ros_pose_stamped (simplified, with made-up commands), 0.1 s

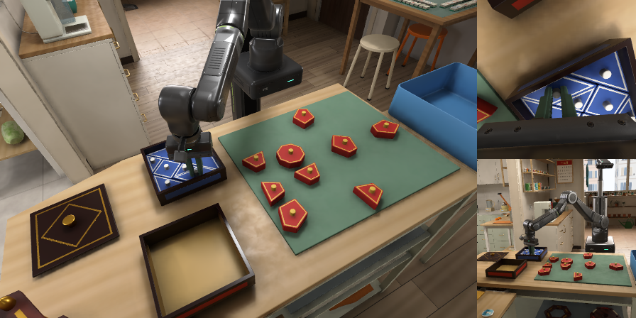R 525 -504 49, 0 0 -100, -39 -92 0, 13. Base. Camera 1046 -599 616, -64 28 -72, 45 89 -6
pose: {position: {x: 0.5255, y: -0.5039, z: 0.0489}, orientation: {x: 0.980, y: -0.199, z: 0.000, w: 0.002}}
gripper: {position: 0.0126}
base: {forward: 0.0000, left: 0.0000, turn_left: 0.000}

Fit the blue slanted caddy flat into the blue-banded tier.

pose: {position: {x: 0.5261, y: -0.5038, z: 0.0448}, orientation: {x: 0.980, y: -0.199, z: 0.000, w: 0.002}}
gripper: {position: 0.0000}
base: {forward: 0.0000, left: 0.0001, turn_left: 0.000}
